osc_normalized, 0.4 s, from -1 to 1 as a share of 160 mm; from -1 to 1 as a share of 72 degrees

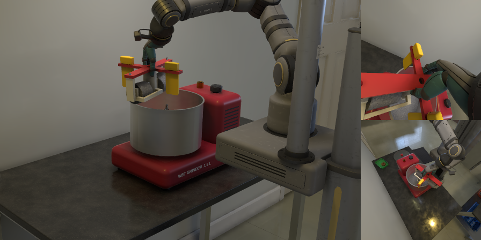R 444 181 346, 0 1 -100, 88 -47 0, 32, tips 13 19 104, 20 64 106, 6 64 104. Base. Camera -679 1227 731, 65 -69 -33, -72 -70 4

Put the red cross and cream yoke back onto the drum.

[0.049, -0.385, -0.068, 0.003, 0.000, -0.125, 0.57, 0.000, 0.000, 0.000, 0.000, 0.000, 0.000, 0.000, 0.000, 0.000, 0.000, 0.000, 0.000]
